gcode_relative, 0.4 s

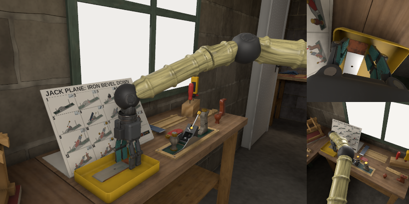R 979 -36 21, -1 0 -100, -87 50 1, 59. Base. Camera 773 658 426, 17 -95 -26, -98 -18 3

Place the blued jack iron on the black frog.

G91 G1 X-1.0 Y-2.0 Z37.8 A0.0 B0.0 C0.0 S67.3
